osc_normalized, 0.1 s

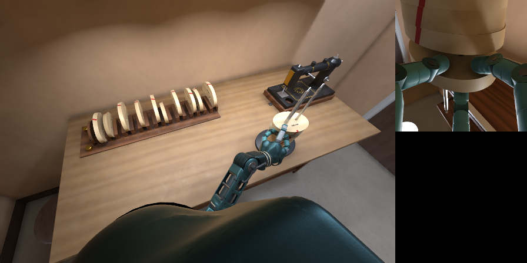R 200 -552 166, 34 -94 4, 82 32 48, 31, tips 0 -24 152, 19 11 151, -22 12 153. Base. Head -36 54. Camera 89 -43 695, 48 -35 -81, -59 -81 0

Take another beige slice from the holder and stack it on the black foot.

[-0.005, -0.001, -0.009, 0.044, 0.019, -0.001, 0.42, 0.000, 0.021, -0.008, -0.011, -0.002, -0.002, 0.000, 0.000, 0.000, 0.000, 0.000, 0.000, 0.000, 0.000]
